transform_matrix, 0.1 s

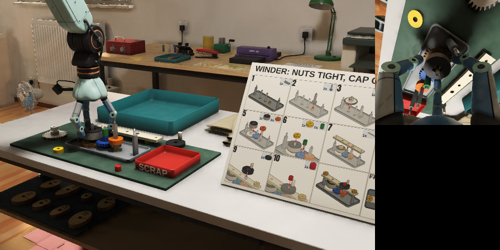R 490 48 59, -1 0 -100, 100 0 -1, 66, tips 0 -41 146, 36 20 147, -35 20 147. Base. Camera -369 -826 460, 80 52 -31, 54 -84 -1
matrix: 0.000 1.000 -0.006 0.490 1.000 0.000 0.002 0.048 0.002 -0.006 -1.000 0.059; gripper: 0.066; thumb: 0.000 -0.041 0.146; index: 0.036 0.020 0.147; middle: -0.035 0.020 0.147
base: 0.000 0.000 0.000

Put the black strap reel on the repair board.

matrix: 0.000 1.000 -0.004 0.490 1.000 0.000 0.003 0.048 0.003 -0.004 -1.000 0.059; gripper: 0.059; thumb: 0.000 -0.036 0.146; index: 0.031 0.018 0.147; middle: -0.031 0.017 0.147
